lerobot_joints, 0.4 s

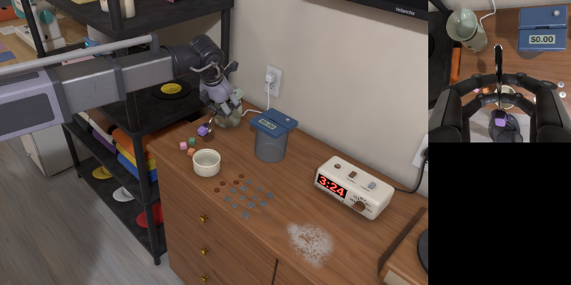R joints 55 98 101 14 -68 74, 541 -598 203, 40 -17 -90, -64 -76 -14, 4, tips 18 -10 130, 18 10 130, -18 8 130, -18 -10 131. Torso joints 939. Camera -356 -611 782, 78 3 -62, 4 -100 0
{"j1.pos": 54.8, "j2.pos": 98.4, "j3.pos": 101.3, "j4.pos": 14.3, "j5.pos": -68.1, "j6.pos": 74.3, "grip.pos": 3, "thumb_x.pos": 18.4, "thumb_y.pos": -10.5, "thumb_z.pos": 130.4, "index_x.pos": 18.4, "index_y.pos": 9.5, "index_z.pos": 130.1, "middle_x.pos": -18.4, "middle_y.pos": 8.0, "middle_z.pos": 130.1, "ring_x.pos": -18.4, "ring_y.pos": -9.6, "ring_z.pos": 130.6, "t1.pos": 939.2}

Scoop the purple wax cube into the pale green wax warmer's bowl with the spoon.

{"j1.pos": 54.4, "j2.pos": 102.7, "j3.pos": 105.6, "j4.pos": 13.7, "j5.pos": -69.1, "j6.pos": 75.0, "grip.pos": 0, "thumb_x.pos": 18.4, "thumb_y.pos": -7.4, "thumb_z.pos": 128.9, "index_x.pos": 18.4, "index_y.pos": 3.8, "index_z.pos": 127.1, "middle_x.pos": -18.4, "middle_y.pos": 5.8, "middle_z.pos": 129.1, "ring_x.pos": -18.4, "ring_y.pos": -4.3, "ring_z.pos": 127.0, "t1.pos": 938.4}
